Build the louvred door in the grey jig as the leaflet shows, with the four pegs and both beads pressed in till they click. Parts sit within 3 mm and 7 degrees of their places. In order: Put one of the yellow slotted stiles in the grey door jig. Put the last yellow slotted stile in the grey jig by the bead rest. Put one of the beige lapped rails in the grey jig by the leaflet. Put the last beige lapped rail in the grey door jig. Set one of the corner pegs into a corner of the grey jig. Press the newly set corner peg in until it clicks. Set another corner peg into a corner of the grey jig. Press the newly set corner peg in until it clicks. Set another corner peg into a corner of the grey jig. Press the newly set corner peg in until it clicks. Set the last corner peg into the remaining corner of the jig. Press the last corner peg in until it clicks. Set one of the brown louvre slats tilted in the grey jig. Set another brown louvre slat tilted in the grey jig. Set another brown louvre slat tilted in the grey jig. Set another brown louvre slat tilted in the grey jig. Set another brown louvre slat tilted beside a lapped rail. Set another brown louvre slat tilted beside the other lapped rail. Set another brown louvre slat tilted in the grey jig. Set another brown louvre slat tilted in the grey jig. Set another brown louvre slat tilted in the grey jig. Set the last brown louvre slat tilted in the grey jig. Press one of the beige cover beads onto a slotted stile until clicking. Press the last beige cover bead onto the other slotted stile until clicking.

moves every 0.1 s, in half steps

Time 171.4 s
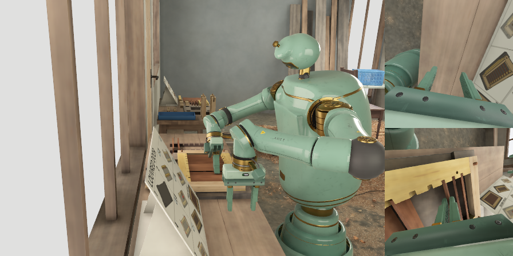C515 R525628554504577436507436424005e542597659 L537620469500600500400500493056e595563427

R500500500500500500508
hold
hold
R502496502
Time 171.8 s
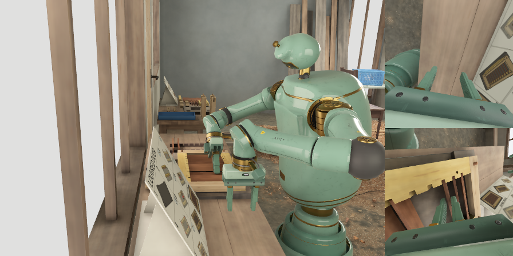C515 R525628554504577436507436424013e542597659 L537620469500600500400500493056e595563427

R500486510
R497474526500498502500
R488464555503488505500
R476464583508474510505
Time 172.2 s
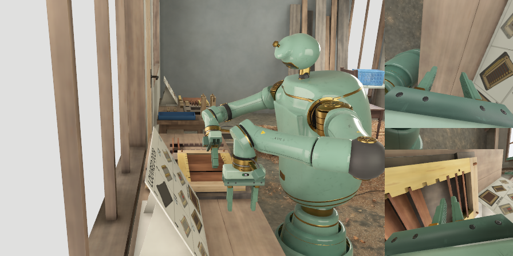C515 R523623563506578437513437423016e543593664 L537620469500600500400500493056e595563427

R464474603513462515500e513458549
R456488614517452518500
R453496617519446520500
R451496619519446520500
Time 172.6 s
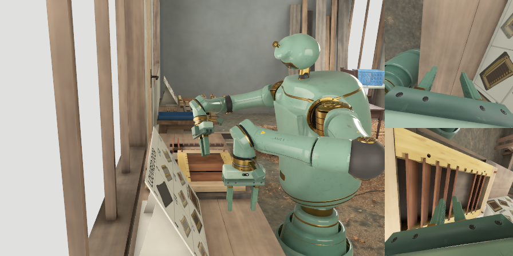C515 R514620587514586451548451427018e546584674 L537620469500600500400500493056e595563427

R451498619519446520500
R451498619519446520500
R449498618521446520500
R449500618520446522500
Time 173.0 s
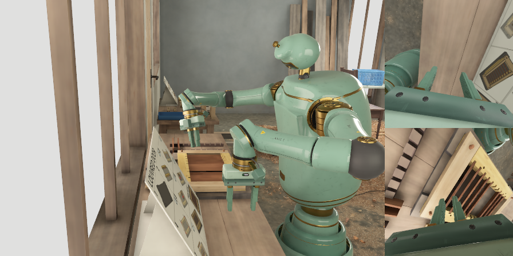C515 R503620612516594469579469447018e548579678 L537620469500600500400500493056e595563427

R447498618520446522500
R446498620520446522500
R445496620520444522500
R445498618521446520500
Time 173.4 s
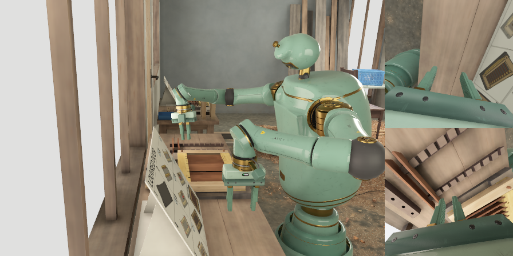C515 R492619637509599487597489480018e549576680 L537620469500600500400500493056e595563427

R448504614521448520500
R452512603519454520500e509522504
R468524569511470514500
R486530532507484507500
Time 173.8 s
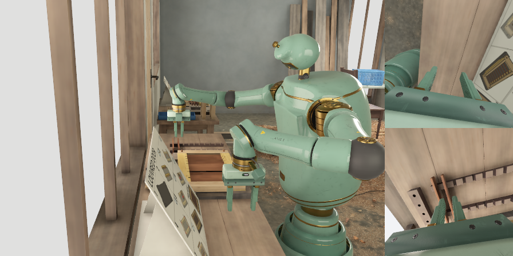C515 R484623655500600498600500507018e551579681 L537620469500600500400500493056e595563427

R494520511
hold
hold
R502500500
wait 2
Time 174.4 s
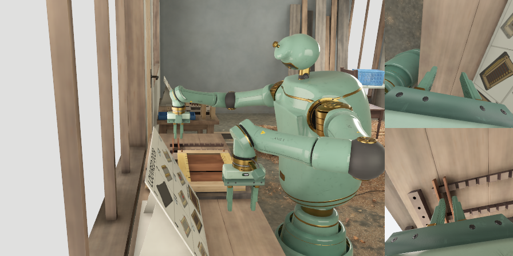C515 R483625655499600500600501508018e552581681 L537620469500600500400500493056e595563427

R502510500
R502520500
R502524500
R502522502
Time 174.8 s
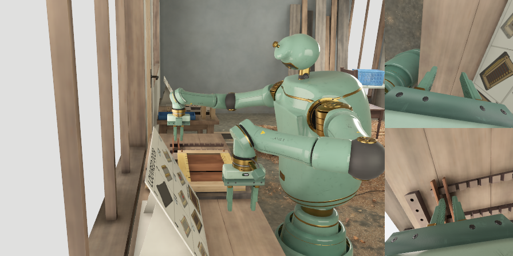C515 R483628655499600500600501508018e552583681 L537620469500600500400500493056e595563427

R502514500
hold
R500498500
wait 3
R500498500500500500482
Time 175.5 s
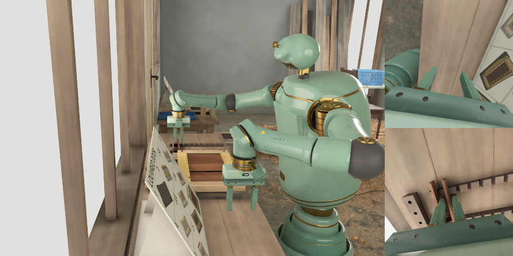C515 R483630655499600500600501508018e552583681 L537620469500600500400500493056e595563427

hold
hold
R502500500
hold
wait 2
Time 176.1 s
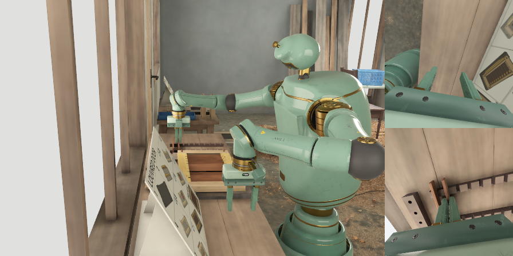C515 R483630655499600500600501508005e552583681 L537620469500600500400500493056e595563427

R502484500
R502464498500502498500
R509444485499508496500
R519438467495518493500
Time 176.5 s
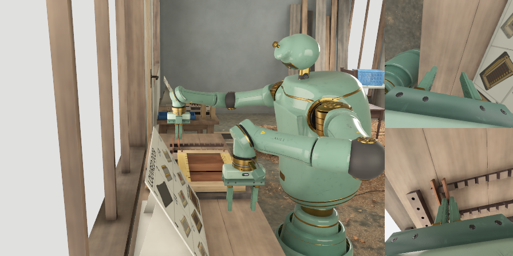C515 R484623654500600499600500506005e551580681 L537620469500600500400500493056e595563427

R534450441488532488500
R546472419483544482500
R553486406482550478500
R554492400482552478500
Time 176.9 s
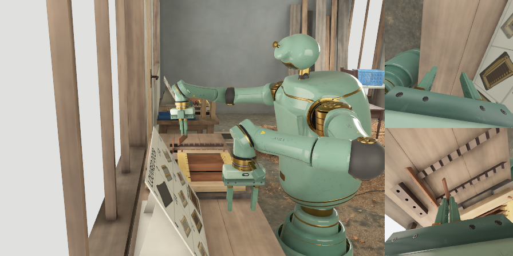C515 R492616639509599488597488477005e550575682 L537620469500600500400500493056e595563427

R554494398482552478500
R552494398480552478500
R552494398480554478500
R552494398480554478500
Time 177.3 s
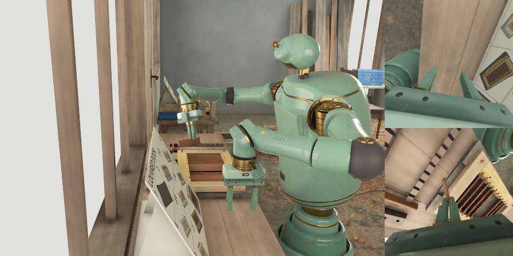C515 R503615617516594470578470446005e550575681 L537620469500600500400500493056e595563427

R552494400479554480500
R550494400479552480500
R550492400479552480500
R548492399480552478500
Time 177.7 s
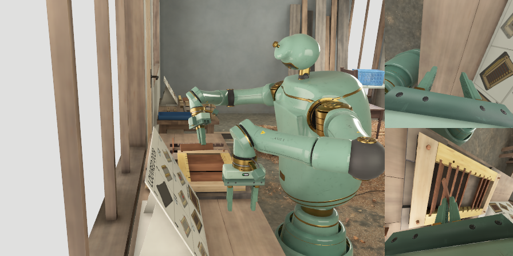C515 R513614596514587452547451426005e550578681 L537620469500600500400500493056e595563427

R548494399480554478500
R545500401481550480500e494532480
R537510411484538487500
R524522427489526492500
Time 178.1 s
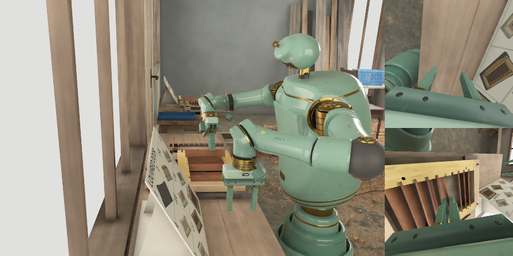C515 R522615576506578438513438423005e548583676 L537619469500600500400500493056e595563427

R514528450493514495500
R508526469
R503516484
hold
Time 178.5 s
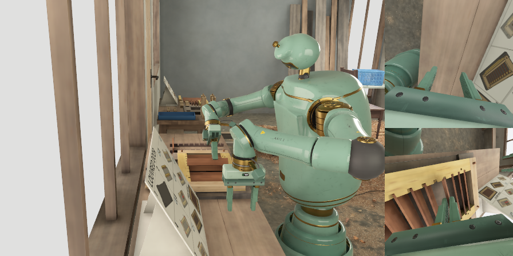C515 R524620568504576435507435424005e546588672 L537620469500600500400500493056e595563427

hold
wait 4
R501504496
R502510490502500500500
R502514488
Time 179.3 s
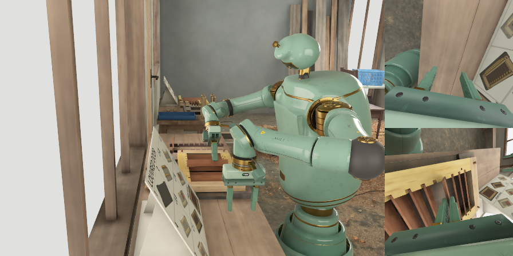C515 R524621567504576436507436424005e546589671 L537620469500600500400500493056e595563427

R502514488
R503518484
R504524480
R502526478
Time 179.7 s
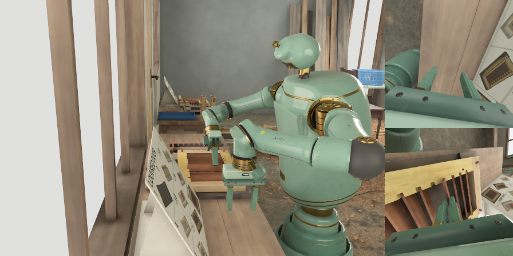C515 R524625564504577436507436424005e545592668 L537620469500600500400500493056e595563427

R501522482500500502500
R502512490
hold
hold
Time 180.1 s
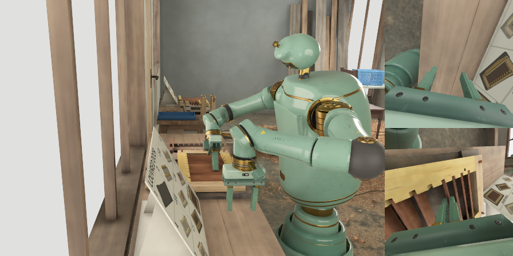C515 R524628561504577436507436424005e545594666 L537620469500600500400500493056e595563427

hold
R500498500500500500514
R500498500500500500508
R502498500
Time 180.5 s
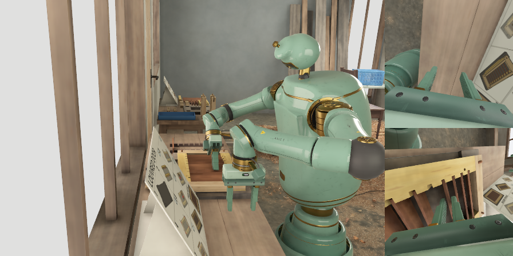C515 R524628561504577436507436424013e545594666 L537620469500600500400500493056e595563427

R500488508
R498476522
R492464543502494502500
R484460560505486505500
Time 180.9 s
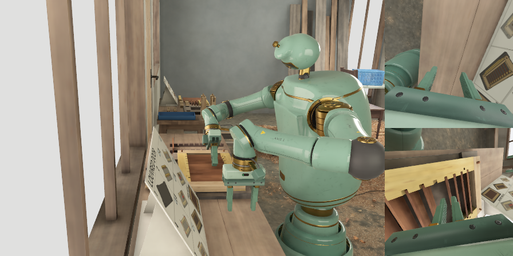C515 R523623568505577437510437423013e546590670 L537620469500600500400500493056e595563427

R470468580510472510500
R458480594513460515505
R451490598515454517500
R448498600517450519500
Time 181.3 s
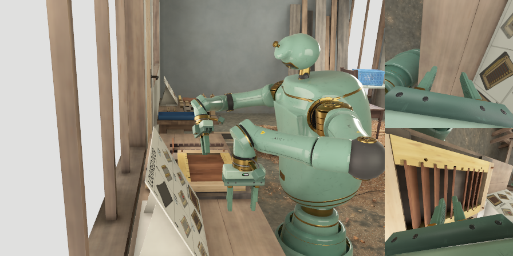C515 R514619587512584447539447425018e548582677 L537620469500600500400500493056e595563427

R448500600517450519500
R449500598519450520500
R446500600519450520500
R444500599519450520500
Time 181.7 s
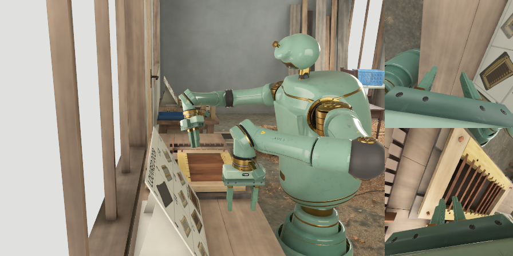C515 R503619608516592463571464440018e548578679 L537620469500600500400500493056e595563427

R444500599519450520500
R446500600519450520500
R444500601519450520500
R442498601519450520500
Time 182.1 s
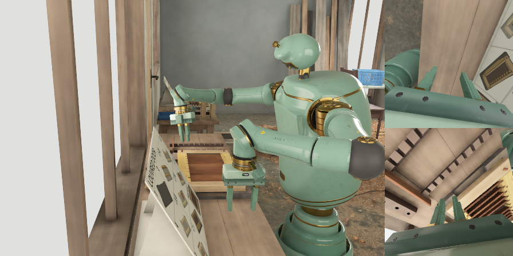C515 R491619630512597481592482466018e547575678 L537620469500600500400500493056e595563427

R442498601519450520500
R442500599521450520500
R445508593519452520500
R452516582517458519500
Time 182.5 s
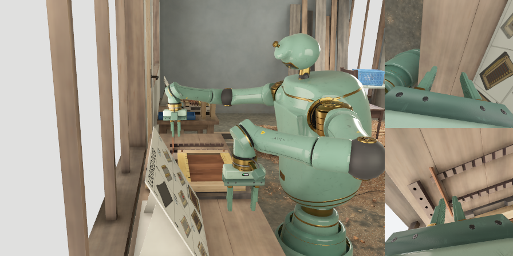C515 R480620650503600496600497500018e546576677 L537620469500600500400500493056e595563427

R467524553512474512500
R485526524507488505500
R497518507
hold
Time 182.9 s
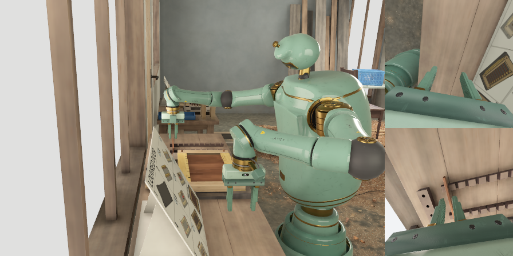C515 R477625655500600500600500508018e546579677 L537620469500600500400500493056e595563427

R500500500500500502500
hold
hold
hold
R502508500
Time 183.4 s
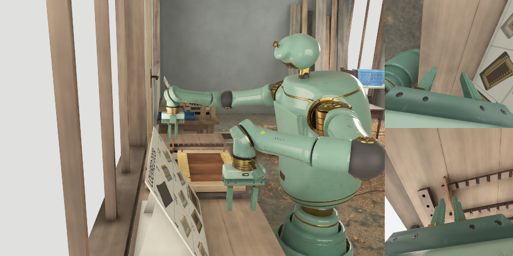C515 R476625655499600500600501508018e547579677 L537620469500600500400500493056e595563427

R500520500
R500524500
R500522500
R502512500
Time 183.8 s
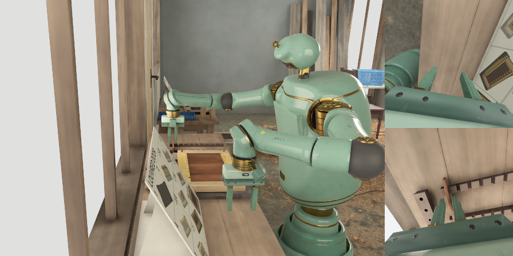C515 R476630655499600500600501508018e547581676 L537620469500600500400500493056e595563427

R502504500
hold
hold
R500500500500500500482
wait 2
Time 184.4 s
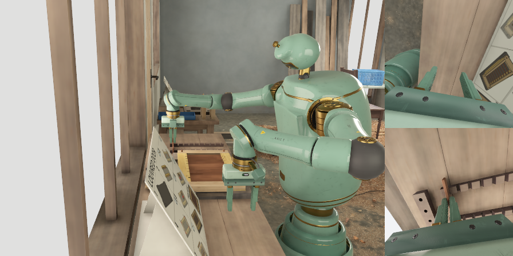C515 R476630655499600500600501508005e547582676 L537620469500600500400500493056e595563427

hold
hold
hold
R500482500
